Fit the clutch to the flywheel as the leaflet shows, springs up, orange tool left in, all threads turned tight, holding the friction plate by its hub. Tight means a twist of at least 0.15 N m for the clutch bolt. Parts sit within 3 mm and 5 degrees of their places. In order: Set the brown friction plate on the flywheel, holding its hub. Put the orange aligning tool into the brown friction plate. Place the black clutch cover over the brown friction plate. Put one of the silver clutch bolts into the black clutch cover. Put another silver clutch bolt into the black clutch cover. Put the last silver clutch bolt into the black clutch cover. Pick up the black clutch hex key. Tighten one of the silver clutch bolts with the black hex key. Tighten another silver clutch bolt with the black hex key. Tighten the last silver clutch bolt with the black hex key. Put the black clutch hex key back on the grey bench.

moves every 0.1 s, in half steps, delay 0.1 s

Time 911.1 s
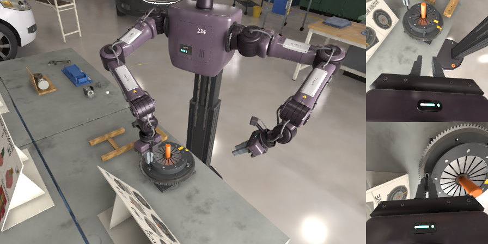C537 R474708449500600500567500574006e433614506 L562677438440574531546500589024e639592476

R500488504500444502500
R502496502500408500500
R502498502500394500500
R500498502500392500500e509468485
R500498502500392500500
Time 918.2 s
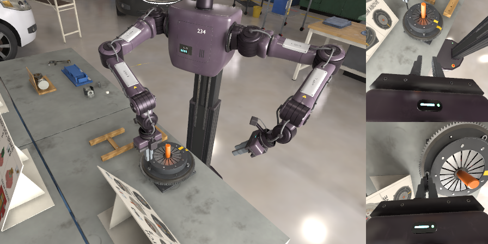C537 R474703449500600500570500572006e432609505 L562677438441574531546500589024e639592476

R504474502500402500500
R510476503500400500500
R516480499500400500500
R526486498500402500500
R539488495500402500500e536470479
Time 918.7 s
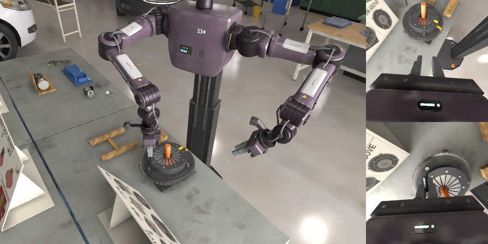C537 R476697448500600500482500598006e433599502 L562677438441574531546500589024e639592476

R547492494498400500500e544468474
R549494494500400500500
R549496494500400500500
R550496496500402500500
R548496500498402500500
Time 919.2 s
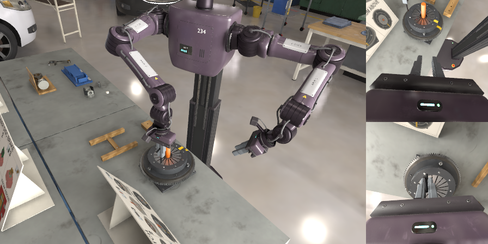C537 R487695446500600500414500550006e445592496 L562677438440574531546500589024e639592476

R548496506498400500500
R547498512500400500500
R546500520500402500500e539488491
R544500526500402500500e527500494
R544500528500400500500e527504494
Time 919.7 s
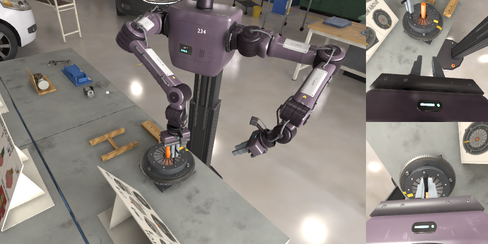C537 R502695447500600500414499450006e457586492 L562677438441574531546500589024e639592476

R544502530500400500500e529506494
R544502530500402500500e522516496
R540504527500410500500e520516496
R534506523500422500500e520514496
R521512516500448500500e518516498
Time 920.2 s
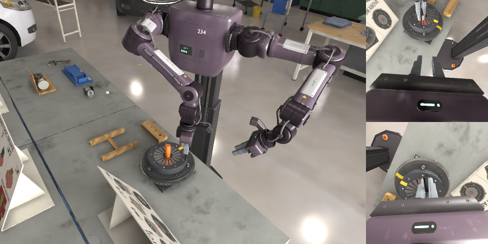C537 R515696454500600500489499401006e462588491 L562677438441574531546500589024e639592476

R507520513500474500500e508522497
R499516506500490500500e504522498
R496512504e502522498
hold
hold
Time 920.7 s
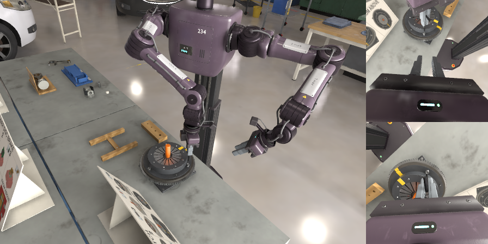C537 R518701456500600500516500401006e463593490 L562677438441574531546500589024e639592476

hold
R500502504
R498506502
R498512502
R498516502500500498500
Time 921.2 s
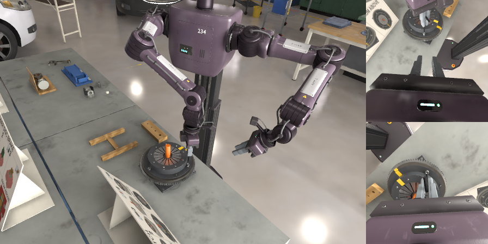C537 R517702456499600500516500401006e463594490 L562677438440574531546500589024e639592476

R500516502
R498512502e500522502
R498510504e496524504
R498508504e500520502
R500504504
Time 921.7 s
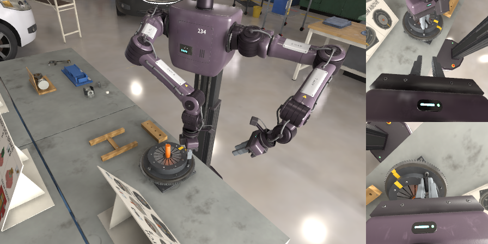C537 R517706456500600500516500401006e463598491 L562677438441574531546500589024e639592476

R500502502
hold
hold
hold
R498498504500546500500
R500498504500592500500
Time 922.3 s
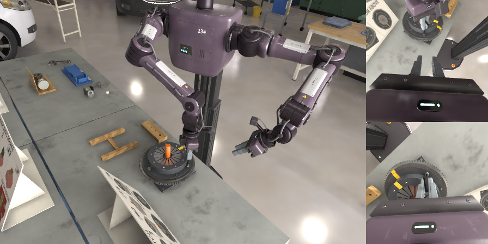C537 R517707456500600500516500401006e463600491 L562677438441574531546500589024e639592476

R500498504498606498500
R500498504498608498500
R500498502500608498500
R500498502500608500500
R500500502500608500500
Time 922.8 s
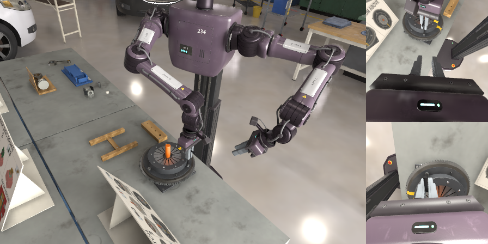C537 R517706456500600500427500432006e460609493 L562677438441574531546500589024e639592476

R500500504498608500500
R500500504498608500500e504510502
R500500502500608500500e508492497
R500500502500606500500e508498499
R500500502500608500500e506502501
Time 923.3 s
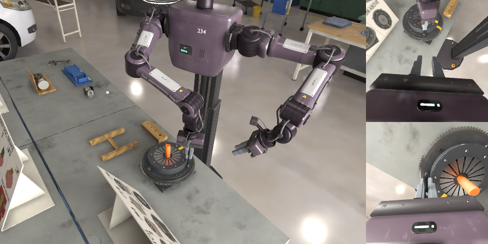C537 R517707456499600500404500529006e460613494 L562677438441574531546500589024e639592476

R498500502498608500500e506500499
R498498504498606500500e504498498
R498498502500608500500e506498499
R498498502500608500500e508498499
R500498504500608500500e506502501
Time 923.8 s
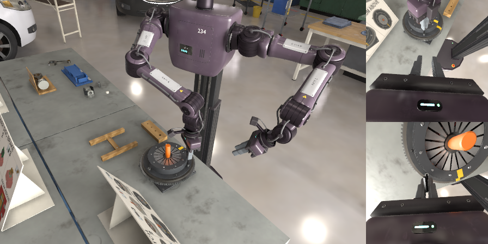C537 R517707456499600500476500597006e460614494 L562677438441574531546500589024e639592476

R498498504500608500500e506500499
R498498504500608500500e506502499
R500498504500608500500e506502499
R500498504500608500500e506500499
R500498504500606500500e508502499
